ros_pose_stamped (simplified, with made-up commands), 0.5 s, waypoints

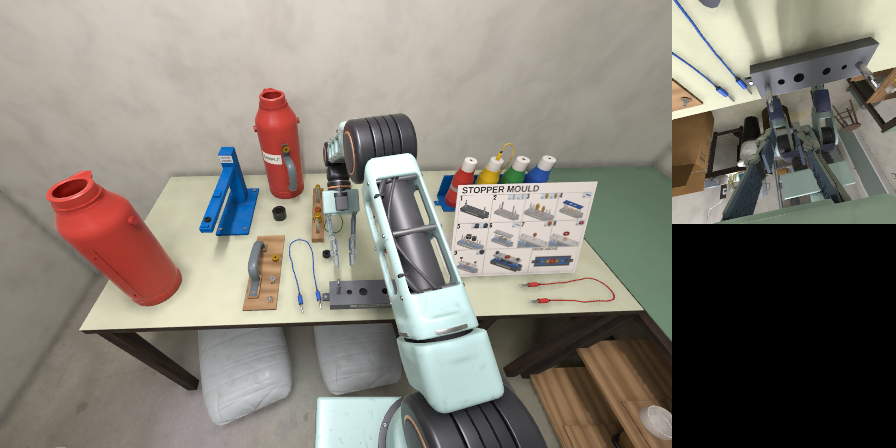R 444 112 170, -71 -7 -70, 9 -100 0, 30. Base. Head 0 47. Camera 0 135 782, 68 0 -73, 0 -100 0
pose: {position: {x: 0.4444, y: 0.1125, z: 0.1704}, orientation: {x: 0.921, y: 0.043, z: -0.386, w: 0.019}}
gripper: {position: 0.0298}
base: {forward: 0.0000, left: 0.0000, turn_left: 0.000}
head: {pan: -0.001, tilt: 0.819}

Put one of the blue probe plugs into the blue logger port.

pose: {position: {x: 0.4441, y: 0.1125, z: 0.1708}, orientation: {x: 0.921, y: 0.043, z: -0.386, w: 0.019}}
base: {forward: -0.0012, left: 0.0788, turn_left: 0.000}
